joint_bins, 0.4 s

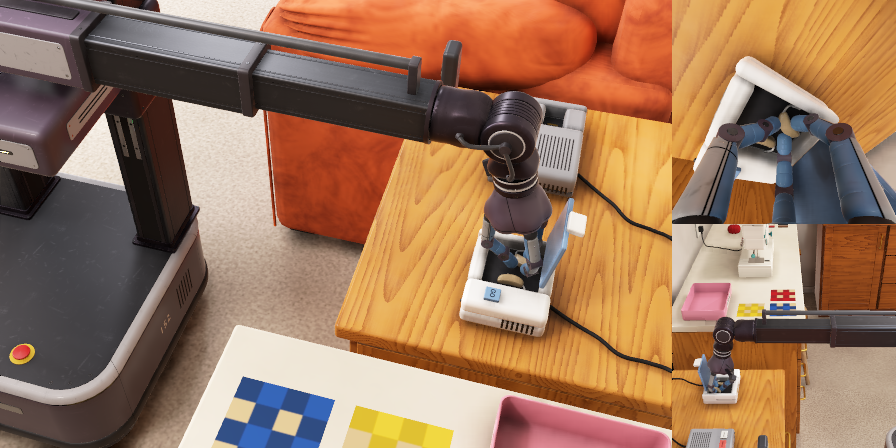R joints -89 222 220 0 -79 -5, 71 930 46, 0 20 -98, -6 98 19, 14, tips 0 -13 146, 14 9 146, -12 7 146. Torso joints 427. Camera 922 915 989, -65 -21 -73, -29 96 -1

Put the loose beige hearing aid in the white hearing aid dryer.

128 128 128 128 128 128 28 127 123 130 136 134 132 123 129 130 128
